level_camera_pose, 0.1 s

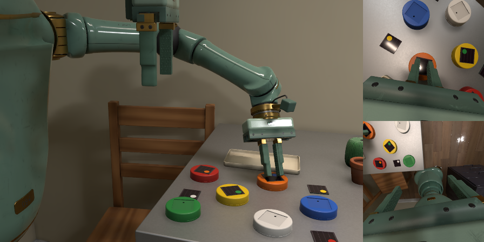R -35 70 541, 0 100 0, -15 0 -99, 110. L 211 323 742, 7 87 -49, -99 0 -15, 18. Camera 357, 0 27 96, 100 0 0
R491518385500600500485500401110 L553581436507587451401500485018

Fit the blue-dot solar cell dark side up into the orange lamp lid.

L553579436507587451401499485018
